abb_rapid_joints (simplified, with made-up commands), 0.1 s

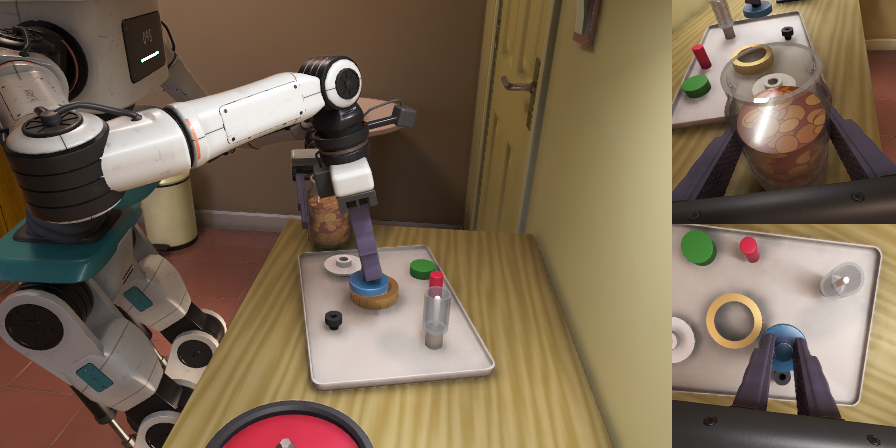R joints 74 60 -70 102 -104 88 37, 510 -321 102, 21 1 -98, 5 -100 0, 20. L joints 27 21 -36 97 80 -63 128, 456 -56 48, 8 -88 -47, -100 -9 0, 83. Torso joints 313. Camera 451 -967 481, 2 90 -44, 100 -2 -1
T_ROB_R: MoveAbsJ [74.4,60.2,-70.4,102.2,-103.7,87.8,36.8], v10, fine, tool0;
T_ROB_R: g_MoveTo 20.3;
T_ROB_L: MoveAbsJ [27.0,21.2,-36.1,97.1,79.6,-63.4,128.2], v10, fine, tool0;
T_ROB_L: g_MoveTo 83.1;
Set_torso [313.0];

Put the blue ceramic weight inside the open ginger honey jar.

T_ROB_R: MoveAbsJ [76.3,56.3,-69.7,106.7,-103.0,91.4,40.7], v300, fine, tool0;
T_ROB_R: g_MoveTo 0.0;
T_ROB_L: MoveAbsJ [26.9,21.2,-36.1,97.1,79.6,-63.4,128.2], v10, fine, tool0;
T_ROB_L: g_MoveTo 82.0;
